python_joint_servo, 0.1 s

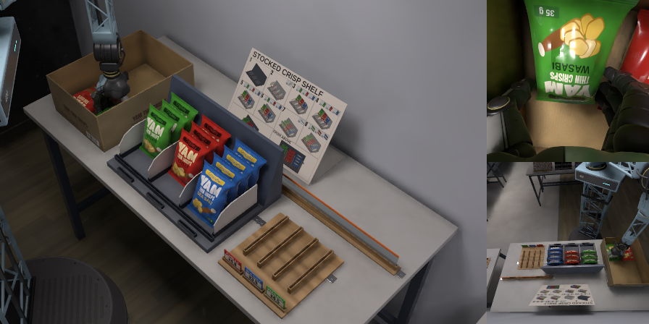R joints -54 78 2 99 -28 4 -50, 372 460 2, -2 -2 -100, -67 74 0, 123, tips 0 -74 176, 30 72 178, 0 72 178, -30 72 178. Torso joints 871. Base. Camera 553 -1256 1472, 11 69 -72, 99 -16 0
arm.servo_j([-0.934, 1.365, 0.041, 1.731, -0.482, 0.076, -0.880])
arm.gripper.move(0.123)
arm.move_thumb(0.000, -0.074, 0.176)
arm.move_index(0.030, 0.072, 0.178)
arm.move_middle(0.000, 0.072, 0.178)
arm.move_ring(-0.030, 0.072, 0.178)
torso.move(0.871)
base.move(0.000, 0.000, 0.000)

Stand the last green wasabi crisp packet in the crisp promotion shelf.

arm.servo_j([-0.936, 1.383, 0.038, 1.721, -0.478, 0.061, -0.874])
arm.gripper.move(0.120)
arm.move_thumb(0.000, -0.072, 0.176)
arm.move_index(0.030, 0.070, 0.178)
arm.move_middle(0.000, 0.070, 0.178)
arm.move_ring(-0.030, 0.070, 0.178)
